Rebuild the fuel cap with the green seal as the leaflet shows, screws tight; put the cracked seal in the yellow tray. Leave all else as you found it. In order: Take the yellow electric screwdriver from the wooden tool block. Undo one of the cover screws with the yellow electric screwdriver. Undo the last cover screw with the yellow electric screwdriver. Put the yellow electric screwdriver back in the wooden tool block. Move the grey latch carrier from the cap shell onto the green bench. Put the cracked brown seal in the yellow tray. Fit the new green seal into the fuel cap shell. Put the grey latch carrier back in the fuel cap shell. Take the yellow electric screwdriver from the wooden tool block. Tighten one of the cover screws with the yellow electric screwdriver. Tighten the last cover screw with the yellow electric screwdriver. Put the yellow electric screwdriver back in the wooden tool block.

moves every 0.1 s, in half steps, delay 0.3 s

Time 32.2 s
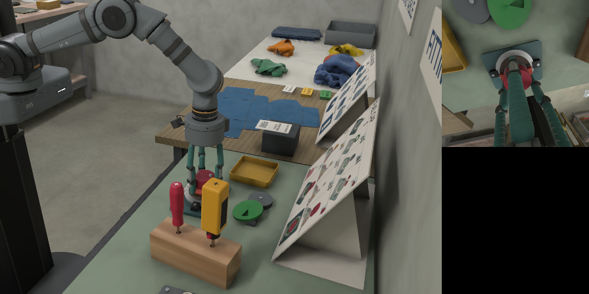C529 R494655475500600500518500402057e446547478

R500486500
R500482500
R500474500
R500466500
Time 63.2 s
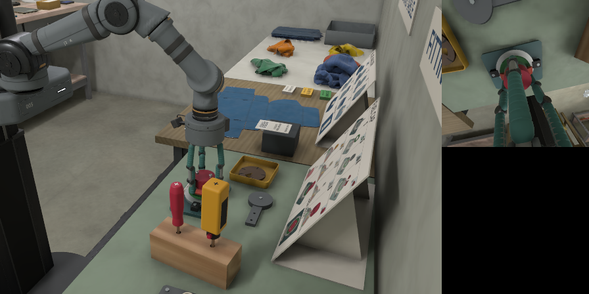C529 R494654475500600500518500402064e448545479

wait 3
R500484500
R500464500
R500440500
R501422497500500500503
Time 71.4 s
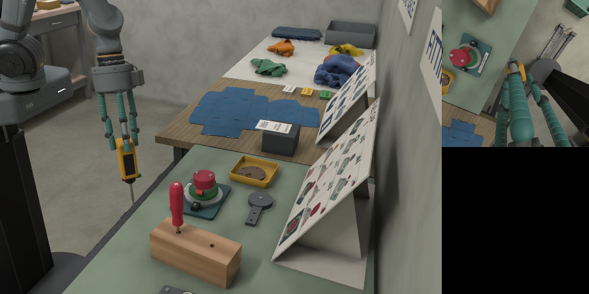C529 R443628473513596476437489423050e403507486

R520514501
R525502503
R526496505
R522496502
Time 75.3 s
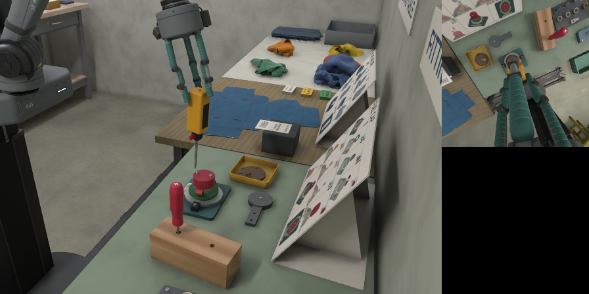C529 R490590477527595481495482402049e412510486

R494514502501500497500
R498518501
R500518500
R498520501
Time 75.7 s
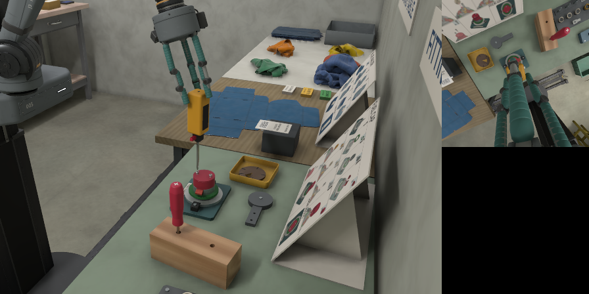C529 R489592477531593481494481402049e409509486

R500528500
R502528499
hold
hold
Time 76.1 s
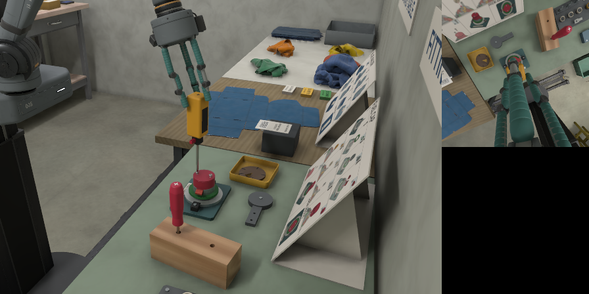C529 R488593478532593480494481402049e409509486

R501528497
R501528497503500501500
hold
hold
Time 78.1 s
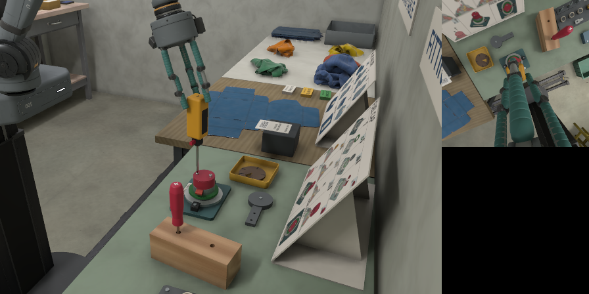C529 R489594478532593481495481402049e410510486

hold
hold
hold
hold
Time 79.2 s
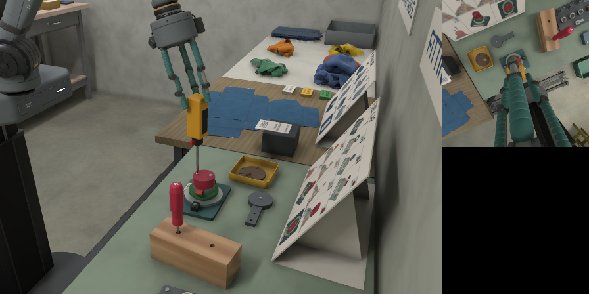C529 R488594478532593481496481402049e409510486

R549454483
R537458490
R517494495
hold
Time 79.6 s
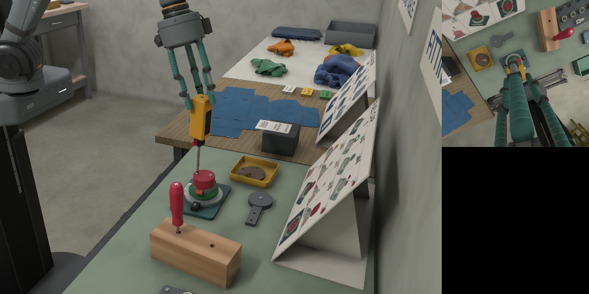C529 R493594476529594482496483402050e413511485

hold
hold
R496496501
hold
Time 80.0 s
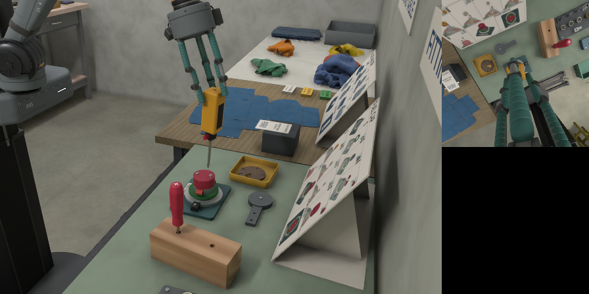C529 R499589474531593481495482402049e417512486

R498502501497500499500
R496506501495500493500
R495512504494500491500
R494516502497500493500
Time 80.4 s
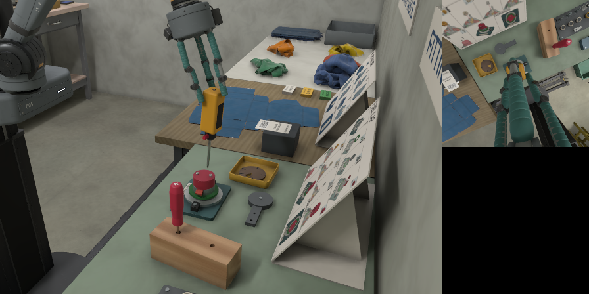C529 R498588474531593481495482402049e417512486

R497518503
R498520501
R498520501
R500524500
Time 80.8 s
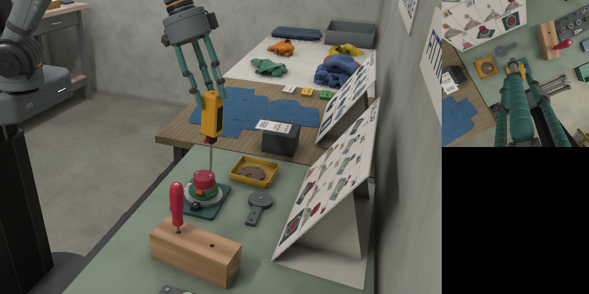C529 R498591475536591478493479402049e414511486

R500528500
hold
R504528499
hold
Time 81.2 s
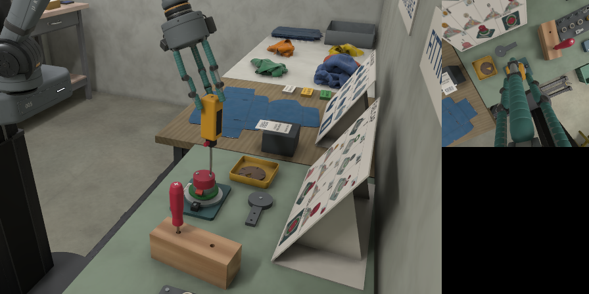C529 R497593475537590478493479403049e414511486

hold
hold
hold
hold
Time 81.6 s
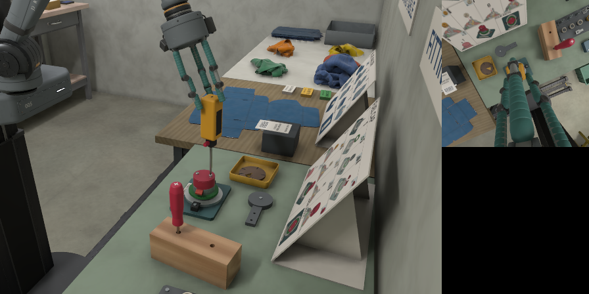C529 R497593475537590477493478403049e414511486

hold
hold
hold
hold
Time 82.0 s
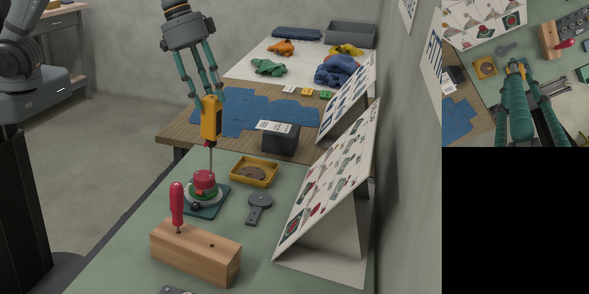C529 R497593475537590477493478403049e414512486

hold
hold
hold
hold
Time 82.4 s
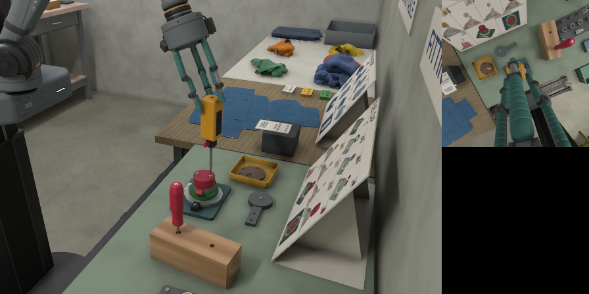C529 R497594475537590477493478403049e414512486

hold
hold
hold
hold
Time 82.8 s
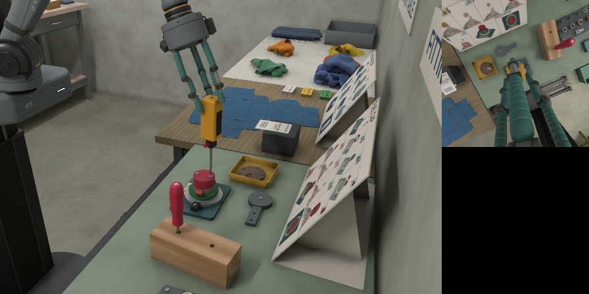C529 R497594475537590477493478403049e414512486

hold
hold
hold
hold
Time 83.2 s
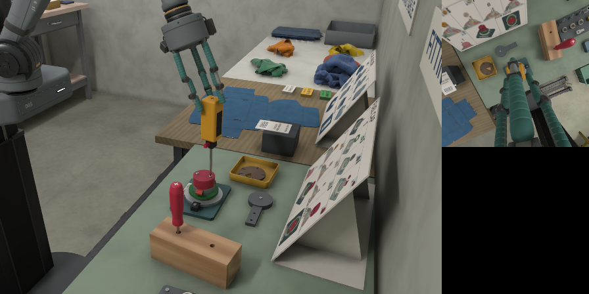C529 R497594475537590478494478403050e414512486

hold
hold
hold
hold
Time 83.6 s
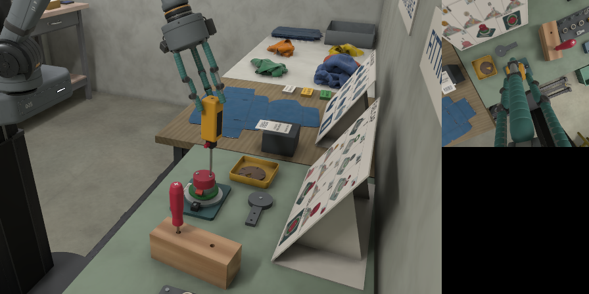C529 R497594475537590478495478402049e414512486

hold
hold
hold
R501510497
R502502499
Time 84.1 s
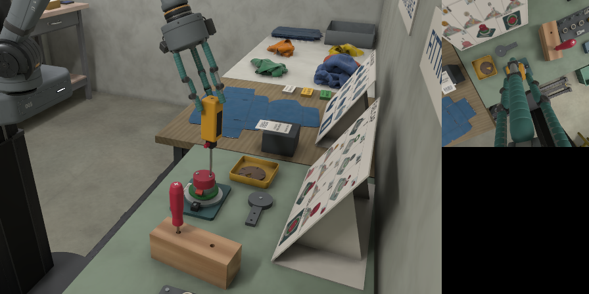C529 R497594475537590478495478403049e414512486

R502492499
R500482500
R498472501
R498464501500504500500
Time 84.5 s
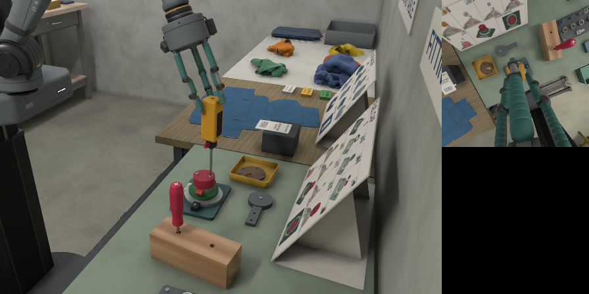C529 R498594475536591478494479402049e414512486

hold
R493462503
hold
hold
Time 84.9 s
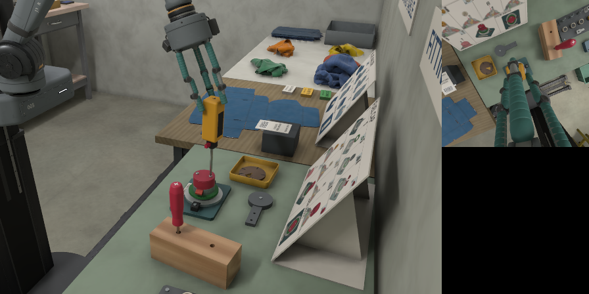C529 R498594474535591479494479402049e414512486

R492456490
R494450472
R486476448
R499510416500498500500
R504516395
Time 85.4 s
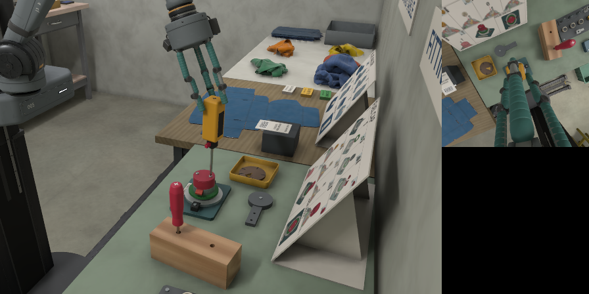C529 R500591473536590478494479402050e414511486

R499506393e504522445
R498500396500498500500e508524443
R500502397
R505506393497498499500
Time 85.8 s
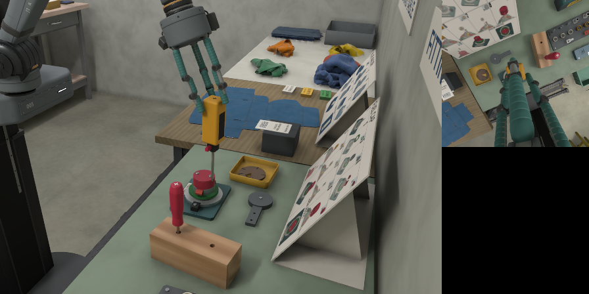C529 R499589457537591479494479402049e413512478

R503506393
R501502399499498498500
R500500408
R502500428
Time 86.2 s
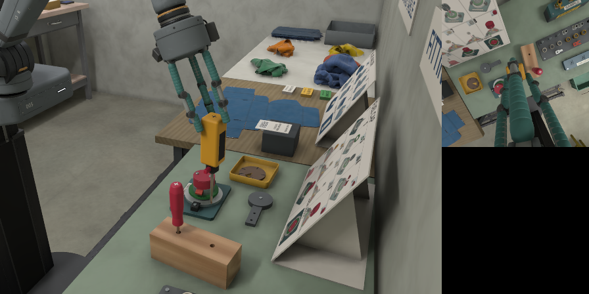C529 R499589434537591479496479402049e416517466

R503500454
R501498480
hold
R498496501
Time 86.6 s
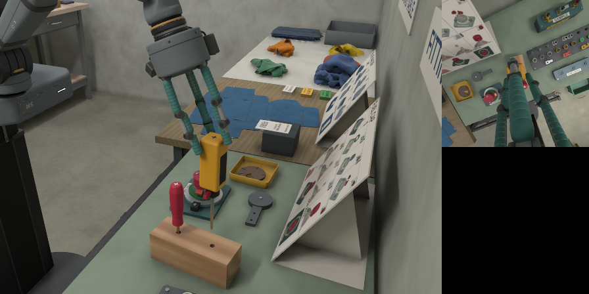C529 R500590414538591480497480402049e420524455

hold
R500500500
R501512502
R501524502498498501500
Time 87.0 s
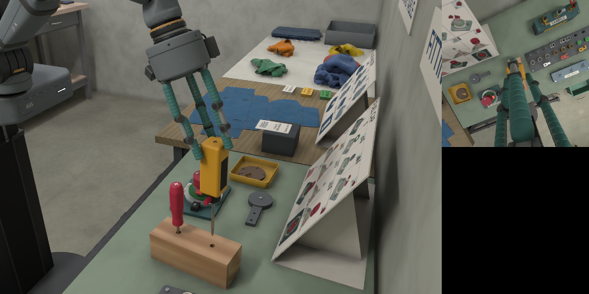C529 R500590411538590479497479402049e420525454

R501528502
R498524501
R498522501
R498520501
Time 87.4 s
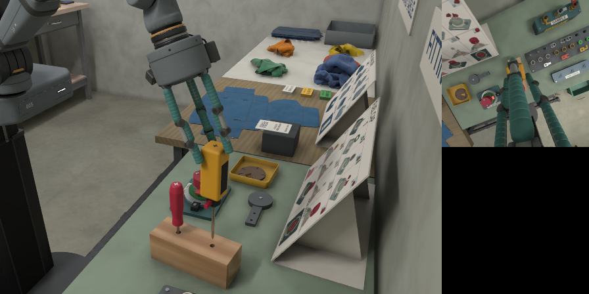C529 R500593411538590479497478402049e420526454

R500520500
R500518500
hold
R498500501
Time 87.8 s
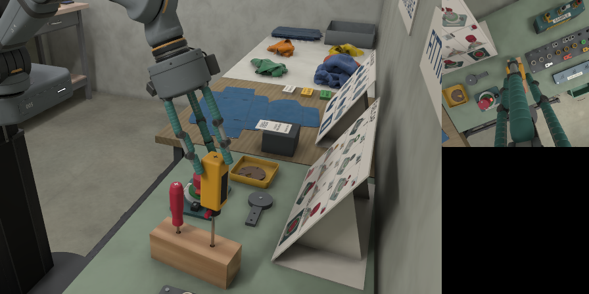C529 R500599411538590479497478402049e420526453

hold
hold
R500510500
R500524500
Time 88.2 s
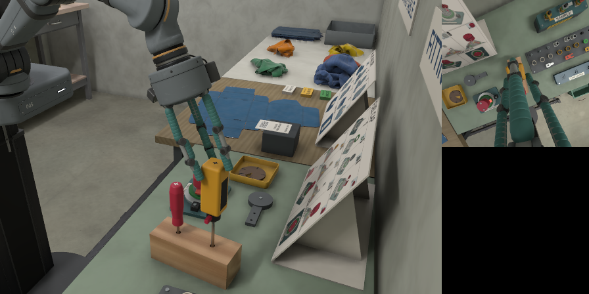C529 R500601411537590479497478402049e421527453

R499534503
R499536503
R498532501
R500528500502500499528
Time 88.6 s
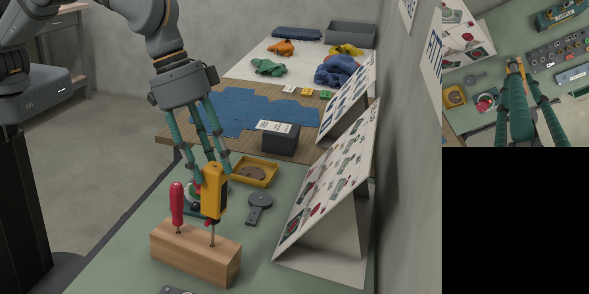C529 R500604411537590479497478402049e421528453

R500516500
hold
hold
hold
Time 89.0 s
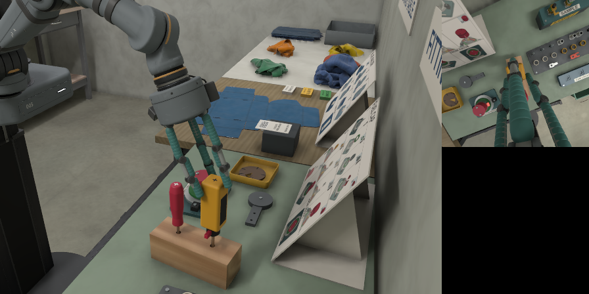C529 R501612411538590479497478402050e422530452

hold
hold
hold
R496486501
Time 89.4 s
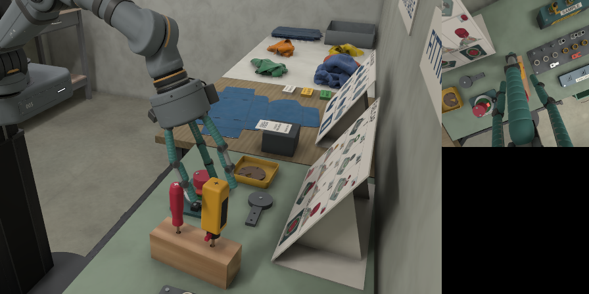C529 R501612411538590479497479402078e422530452

R491468506
R486446508
R478434515
R463438527
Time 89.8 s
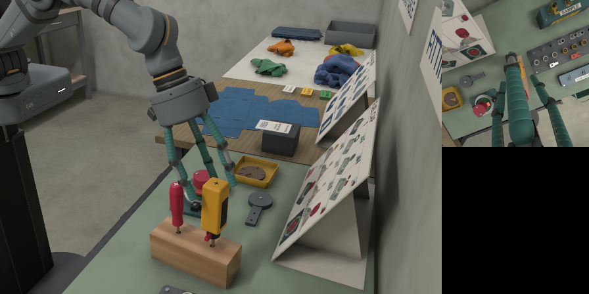C529 R500610411538590479497479402078e421529452

R450450543
R444464550
R446476549
R459486538
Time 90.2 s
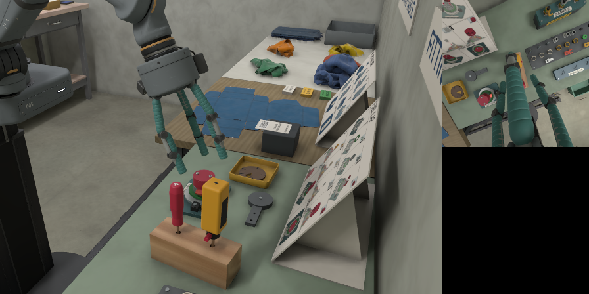C529 R494597416538590479497479402078e415522455

R473494525501500502500
R487498511
R495500504
hold
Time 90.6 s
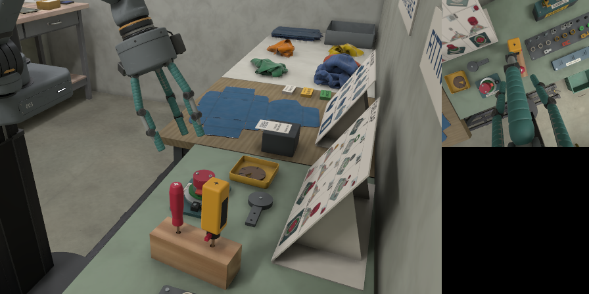C529 R484592425538590479497478402078e403513462

hold
hold
hold
hold
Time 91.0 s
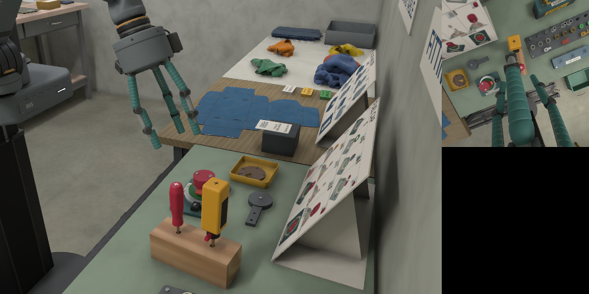C529 R482592426538590479497479402078e401512463

hold
hold
hold
hold
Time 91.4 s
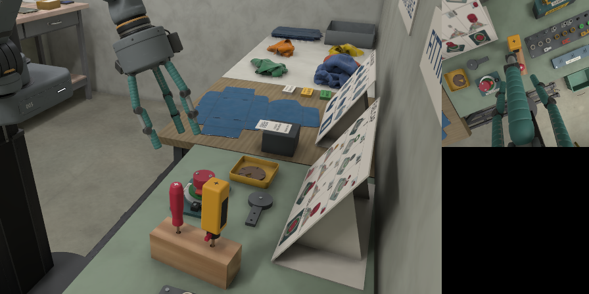C529 R482592426538590479497479402078e401512463

hold
hold
hold
hold
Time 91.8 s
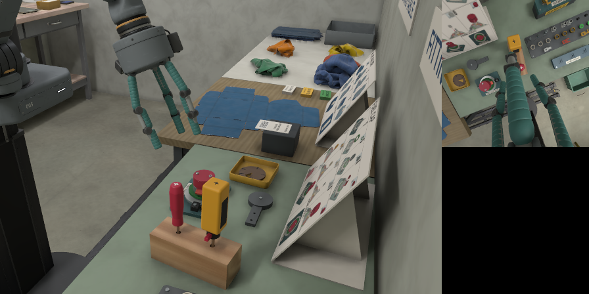C529 R482592426538590479497479402078e401512463

done
